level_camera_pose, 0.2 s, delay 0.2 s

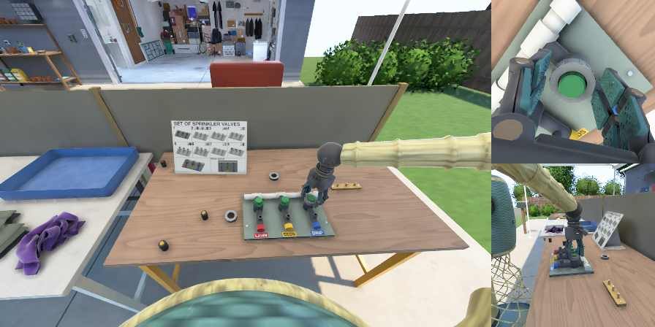R 291 577 444, 0 100 0, 48 0 -87, 61. Base. Head 0 41. Camera 666, 0 65 76, 100 0 0
R573644361500600500548500413061 B500500500 E500500

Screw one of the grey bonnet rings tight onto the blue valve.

R572643363500600500597500475061
